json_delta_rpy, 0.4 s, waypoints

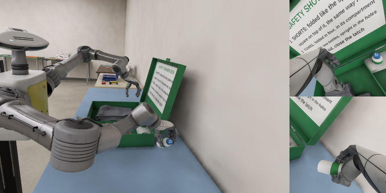R 737 -153 130, 22 8 -97, 91 35 23, 37, tips 14 24 134, 25 77 135, 6 78 135, -12 72 131. L 623 348 224, 0 0 -100, -98 -18 0, 59, tips 12 -13 134, 25 -88 135, 7 -89 135, -11 -89 131. Base. Camera 464 -874 557, 19 95 -26, 98 -18 8

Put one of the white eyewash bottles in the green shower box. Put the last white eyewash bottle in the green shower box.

{"right": {"position": {"x": -38.0, "y": 31.5, "z": 26.8}, "rotation": {"roll": -22.9, "pitch": -8.6, "yaw": 15.4}, "grip": 0.21, "thumb": {"thumb_x": 2.6, "thumb_y": 31.9, "thumb_z": -10.8}, "index": {"index_x": -2.2, "index_y": -20.8, "index_z": -6.1}, "middle": {"middle_x": 0.0, "middle_y": -11.8, "middle_z": -3.4}, "ring": {"ring_x": 0.0, "ring_y": -0.3, "ring_z": 0.0}}, "left": {"position": {"x": -0.1, "y": 0.2, "z": 0.0}, "grip": 0.56, "thumb": {"thumb_x": 0.2, "thumb_y": -0.2, "thumb_z": 0.0}, "index": {"index_x": 0.2, "index_y": 0.5, "index_z": 0.1}, "middle": {"middle_x": 0.0, "middle_y": -0.2, "middle_z": 0.0}, "ring": {"ring_x": 0.0, "ring_y": -0.2, "ring_z": 0.0}}, "base": {"forward": 0.1, "left": 0.0, "turn_left": 0.0}}
